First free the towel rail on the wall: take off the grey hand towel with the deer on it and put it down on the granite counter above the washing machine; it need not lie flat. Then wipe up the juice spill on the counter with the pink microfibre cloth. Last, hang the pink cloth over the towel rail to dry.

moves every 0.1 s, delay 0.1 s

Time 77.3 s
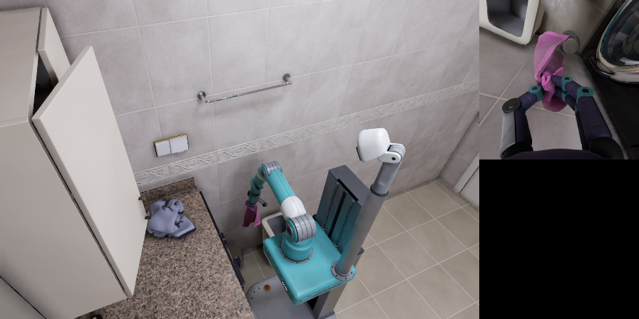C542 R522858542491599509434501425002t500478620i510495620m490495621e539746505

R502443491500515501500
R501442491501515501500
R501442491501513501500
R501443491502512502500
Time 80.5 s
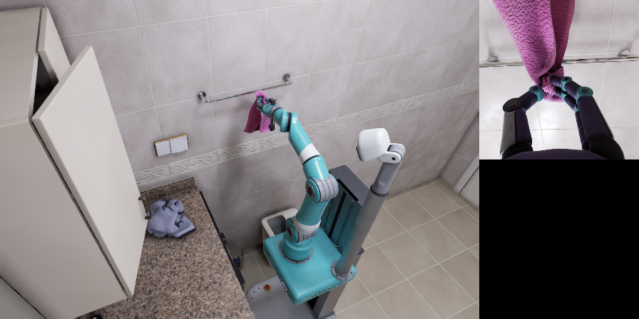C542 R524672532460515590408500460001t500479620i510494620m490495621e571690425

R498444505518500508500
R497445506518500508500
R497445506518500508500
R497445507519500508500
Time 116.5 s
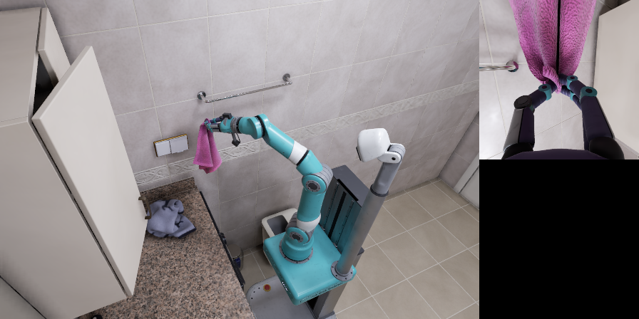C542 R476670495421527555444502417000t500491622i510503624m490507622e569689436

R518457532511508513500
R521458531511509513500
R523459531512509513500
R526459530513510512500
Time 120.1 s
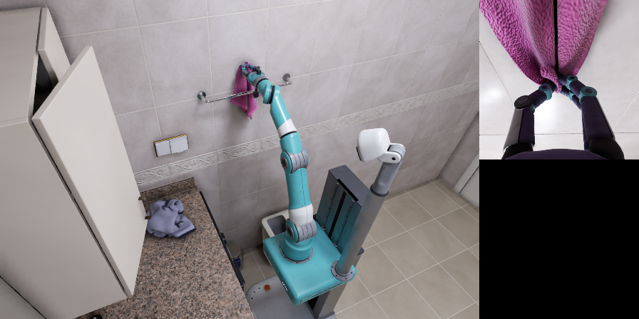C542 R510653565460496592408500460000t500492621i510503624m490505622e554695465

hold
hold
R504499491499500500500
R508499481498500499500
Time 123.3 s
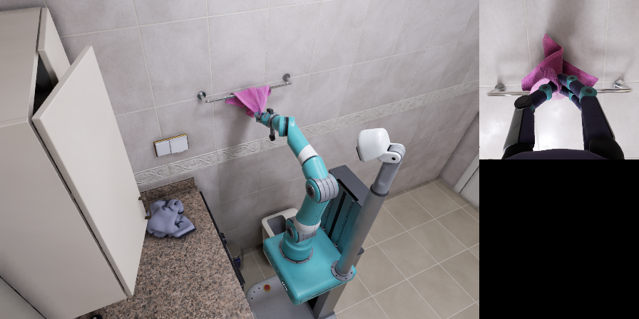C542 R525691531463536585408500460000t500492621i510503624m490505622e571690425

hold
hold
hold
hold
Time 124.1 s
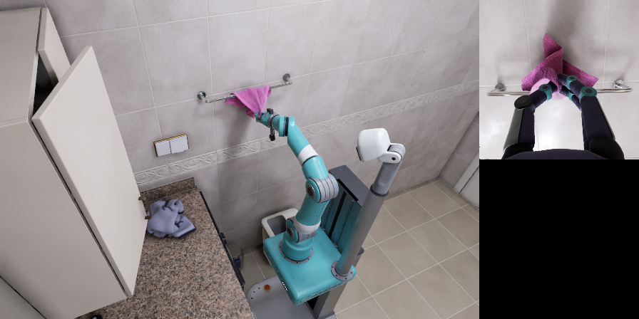C542 R524692532463537585408500460000t500492621i510503624m490505622e571690426

R494520514496500498500
R493520515495500497500
R493519516495500498500
R492519517496500498500
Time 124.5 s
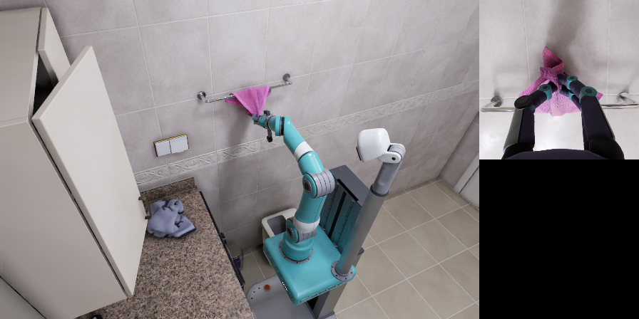C542 R522701538464543582408500460000t500492621i510503624m490505622e568689432

R492518517497500498500
R492516517497500499500
R493513516497500499500
R494511514498500499500
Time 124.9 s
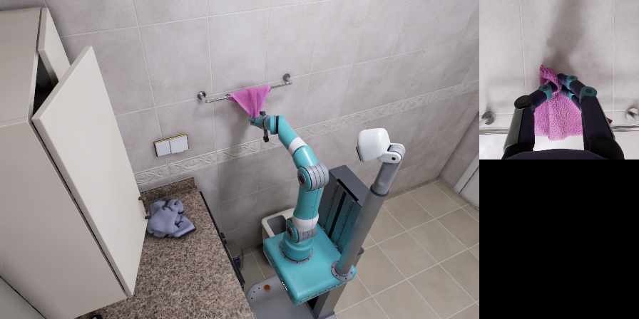C542 R519707545465548580408500460000t500492621i510503624m490505622e565689440

R496507509499500499500
hold
R500500501
hold
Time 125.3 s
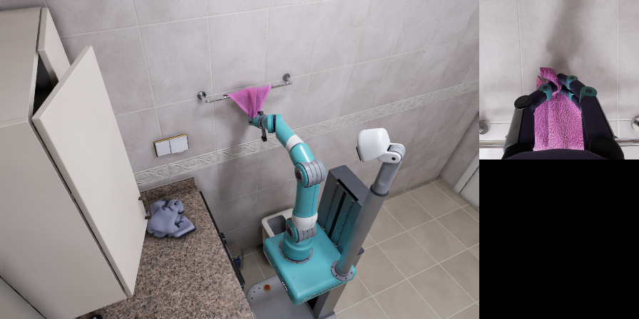C542 R518709547465549580408500460000t500492621i510503624m490505622e564689442

hold
hold
hold
hold
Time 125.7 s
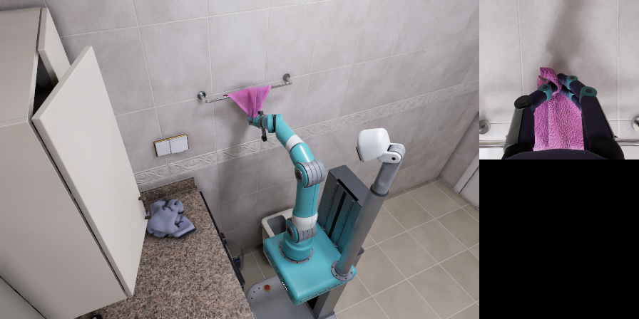C542 R518709547465549580408500460000t500492621i510503624m490505622e564689442

hold
hold
hold
hold
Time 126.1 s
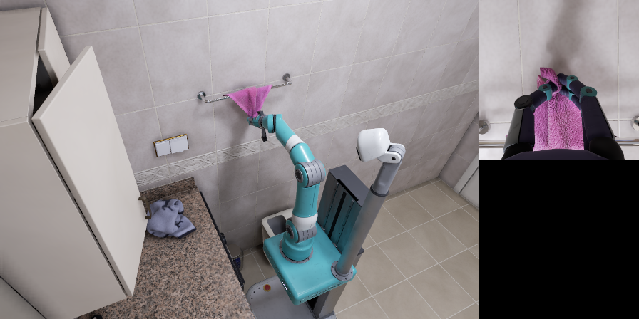C542 R518709547465549580408500460000t500492621i510503624m490505622e564689442

hold
hold
hold
Rt500526482i500477485m500482489
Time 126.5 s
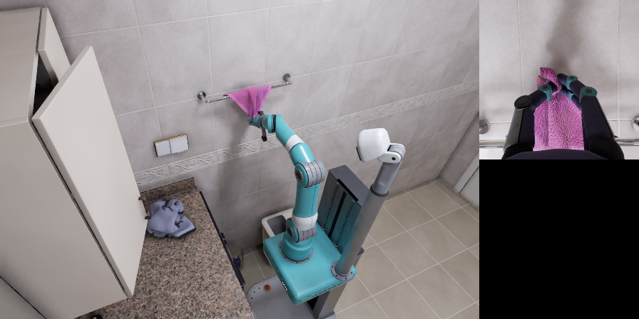C542 R518709547465549580408500460000t500492621i510503624m490505622e564689442

Rt500503496i500502497m500504499
Rt500475501i500529500m500529502
Rt500466501i500536500m500532502
Rt500464501i500539498m500538500
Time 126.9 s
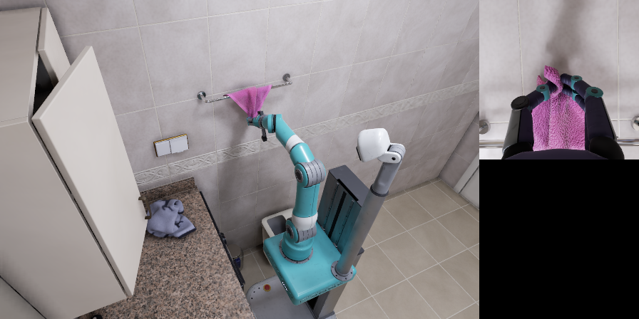C542 R518709547465549580408500460017t500483621i510514624m490516623e564689442

Rt500481499i500521498m500520499
Rt500494499i500508499m500509499
hold
Rm500499500
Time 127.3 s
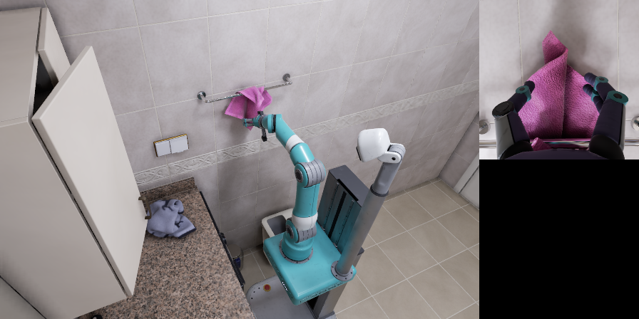C542 R518709547465549580408500460069t500458622i510541623m490542623e564689442

hold
hold
hold
hold
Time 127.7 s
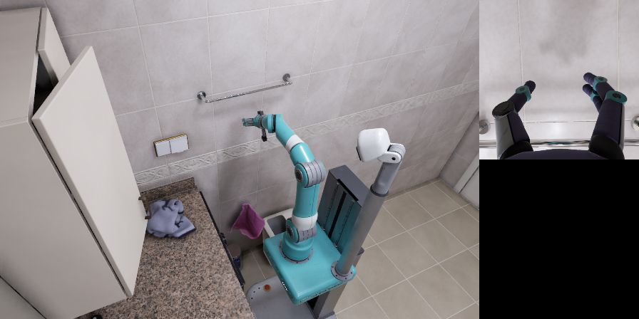C542 R518709547465549580408500460068t500458622i510541623m490541623e564689442

hold
hold
hold
hold
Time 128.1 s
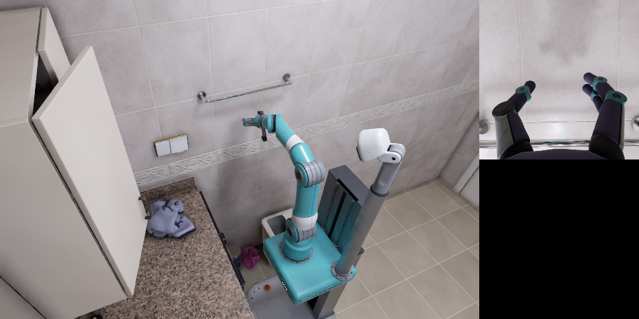C542 R518709547465549580408500460068t500458622i510541623m490541623e564689442

hold
hold
hold
hold
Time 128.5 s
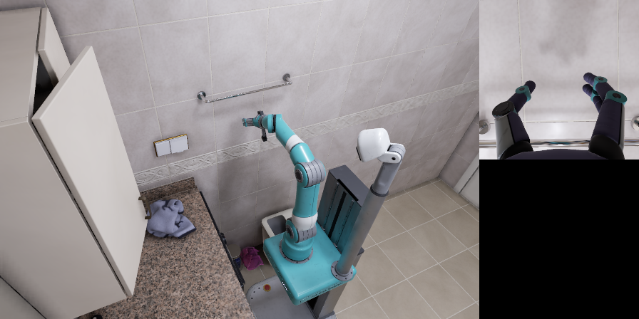C542 R518709547465549580408500460068t500458622i510541623m490541623e564689442

hold
hold
hold
R501512499498500499500t500507500i500492500m500492500
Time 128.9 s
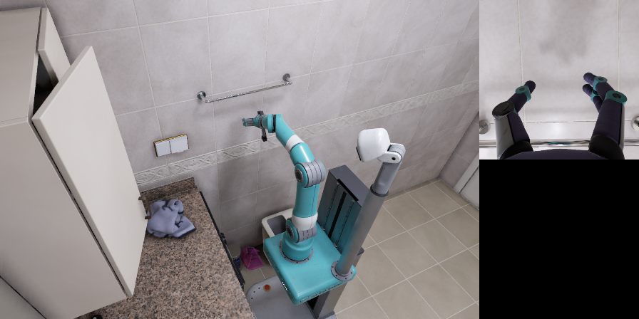C542 R518709547465549580408500460068t500458622i510541623m490541623e564689442

R503525499496499498500t500511500i500488500m500488500
R505538499494498496500i500488500m500488500
R506548498493497495500t500508500i500495500m500495500
R506555498492497494500i500496500m500495500
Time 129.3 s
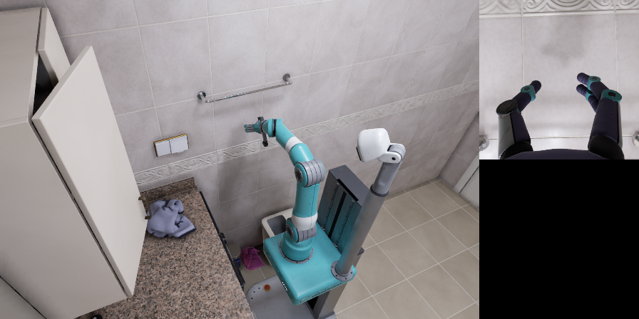C542 R519721547466555576409501458049t500468622i510531623m490531623e564689443

R506557498491496494500i500497500m500497500
R506558498490496494500t500511498i500490498m500490498
R507558498490497494500t500504500i500497500m500497500
R507558498491497494500t500499500i500501500m500501500
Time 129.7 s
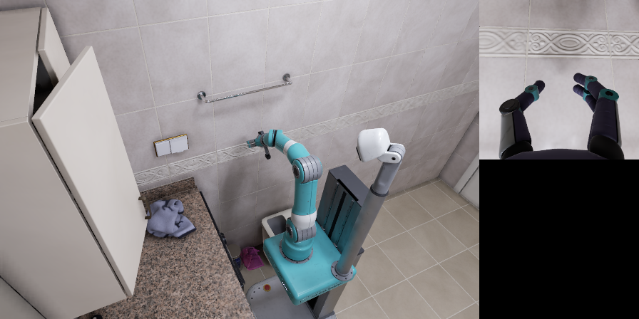C542 R522748546467568566412503453033t500476621i510524622m490524622e562690449

R507558498491496494500t500495501
R507558498491496494500
R507558498490497494500
R507558497490497494500
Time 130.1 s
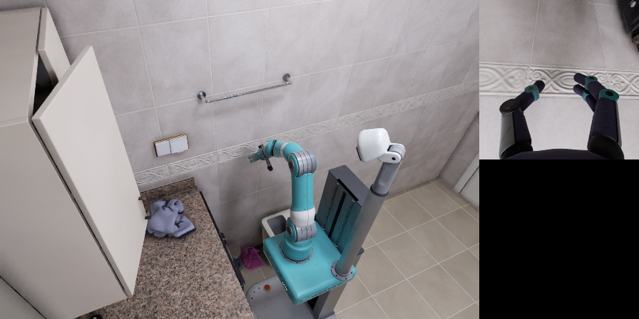C542 R525772545470578555415504448041t500472622i510527623m490528623e559693460

R507558497491496494500
R507558498491496494500
R506558498491497494500
R506558498491497494500
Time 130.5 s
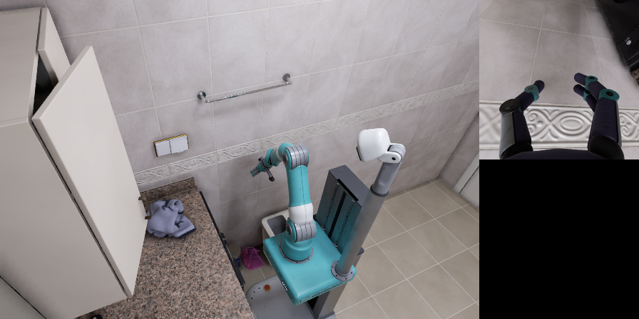C542 R528796544475587542418504443042t500471622i510528623m490528623e555700475

R507558498491496494500
R507558498491496494500
R506558498491497494500
R506558498491497493500
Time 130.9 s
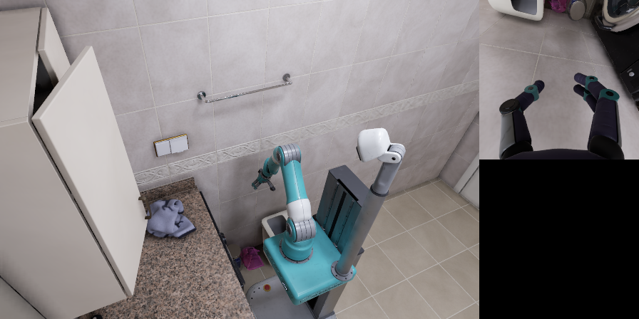C542 R530820543481594529421503438042t500471622i510528623m490528623e551713490

R507558498491496494500
R507558498491496494500
R506557498492497494500
R506555498492497494500
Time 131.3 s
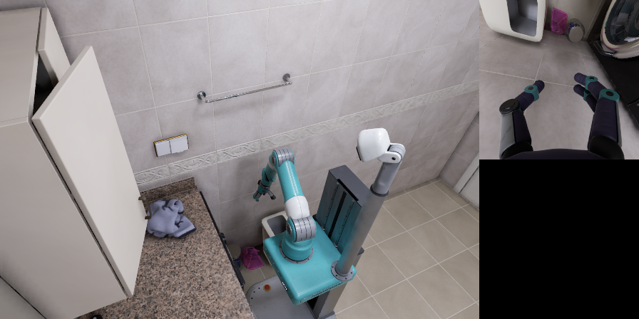C542 R533844542488598516425502434042t500471622i510528623m490528623e548731502

R505550498493497495500
R505540498495498496500
R503528499496499497500
R502514499
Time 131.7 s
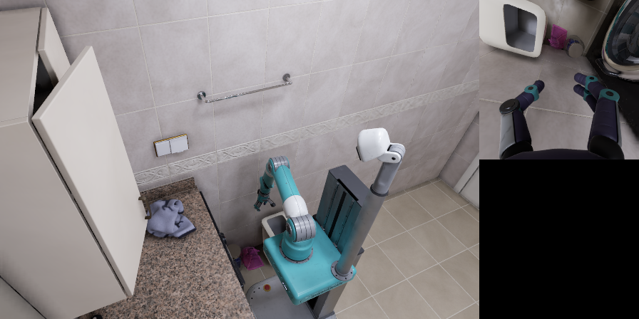C542 R535862541494600507427500431042t500471622i510528623m490528623e547747507

hold
R500500500
hold
hold
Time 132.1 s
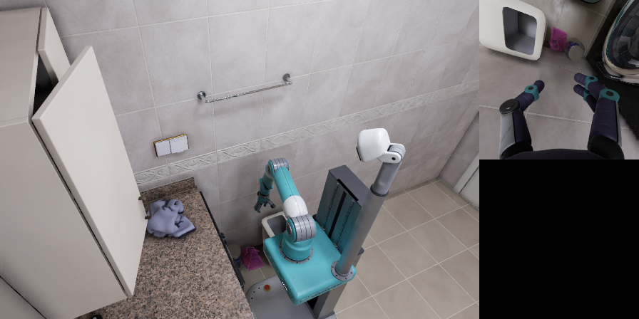C542 R536863541494600507427500431042t500471622i510528623m490528623e547748508

R500501500
R500504500e500504500
R500508500e500508500
R500512500e500512500
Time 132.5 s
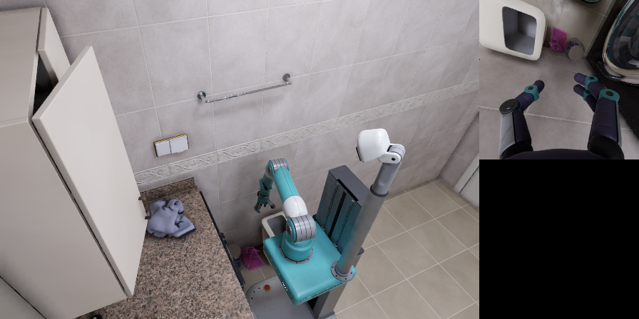C542 R535865541494600507427500431042t500471622i510528623m490528623e547750508

R500515500e500515500
R500518500e500518500
R500520500e500520500
R500524500e500523500
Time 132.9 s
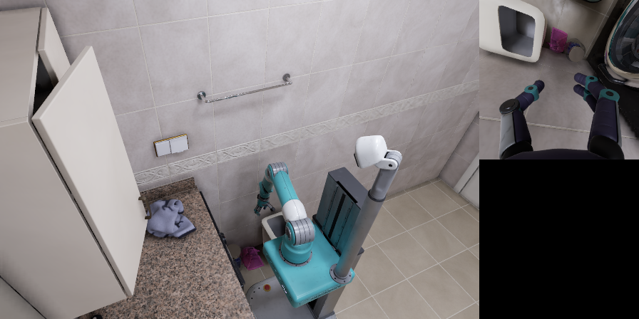C542 R536871541494600507427500431042t500471622i510528623m490528623e547755508

R500525500e500525501
R500523500e500522500
R500521500e500521500
R500521500e500521500
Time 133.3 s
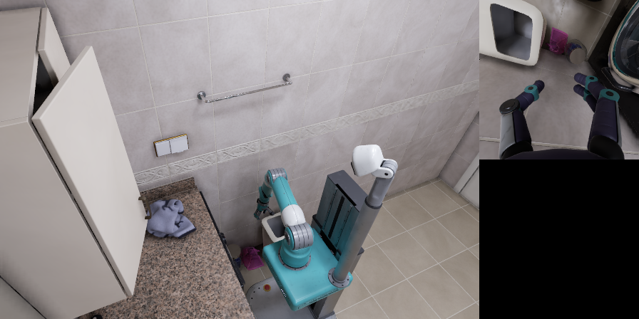C542 R536882541494600507427500431042t500471622i510528623m490528623e547767508

R500519500e500519500
R500518500e500518500
R500518500e500518500
R500519500e500519500
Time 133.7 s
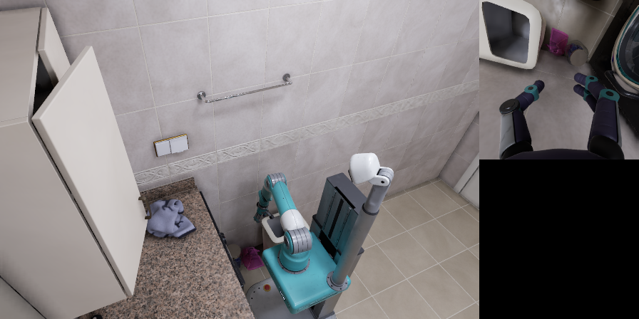C542 R536890541494600507427500431042t500471622i510528623m490528623e547775508

R500519500e500519500
R500519500e500519500
R500519500e500519500
R500518499e500518500
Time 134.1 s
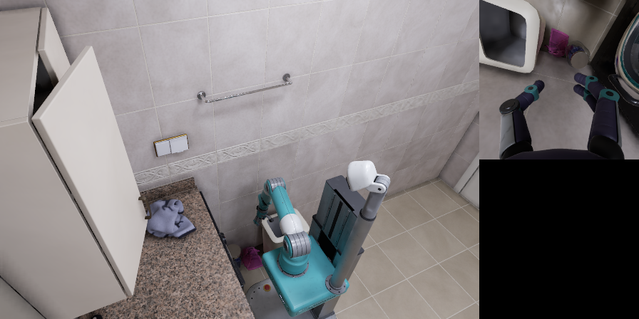C542 R536898541494600507427500431042t500471622i510528623m490528623e547783508

R500518499e500518500
R500517500e500518500
R500519500e500519500
R500518500e500519500
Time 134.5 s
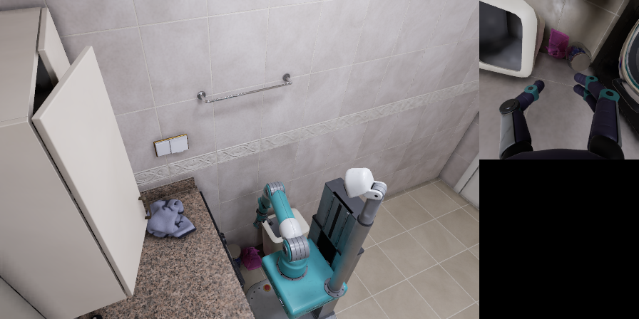C542 R536905541494600507427500431042t500471622i510528623m490528623e547790508

R500521500e500521500
R500521500e500522500
R500523500e500523500
R500522500e500522500
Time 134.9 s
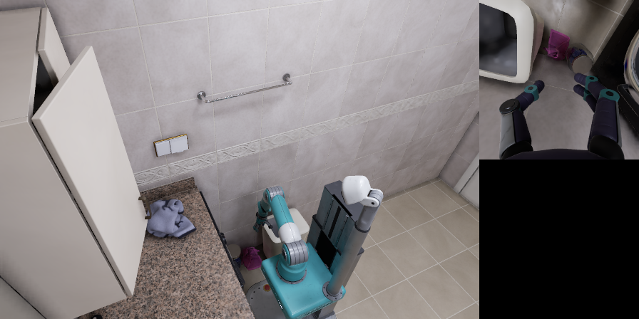C542 R536914541494600507427500431042t500471622i510528623m490528623e547799508

R500522500e500522500
R500521500e500521500
R500520500e500521500
R500522500e500522500
